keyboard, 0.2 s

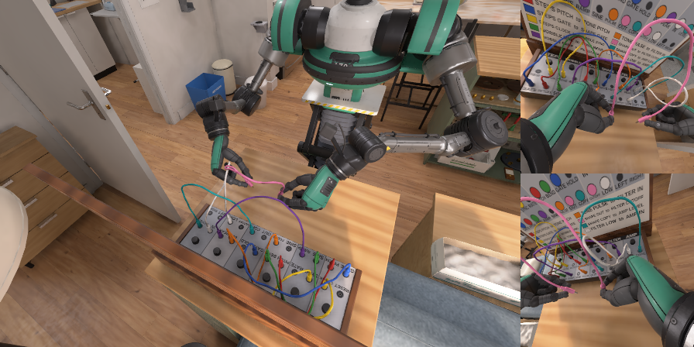R -79 476 417, 74 57 -36, -61 34 -71, 0, tips 13 36 124, 16 57 126, 6 45 66, -10 42 58, -22 41 53. L 20 473 362, -72 57 41, 25 -33 91, 0, tips 13 -36 124, 17 -57 126, 6 -44 67, -10 -42 58, -21 -40 53. Base. Camera 635, -6 73 68, 100 8 0

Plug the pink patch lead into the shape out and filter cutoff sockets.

R> a2 f1 s8 k1 q2 j2 L> a6 s6 k2 e3
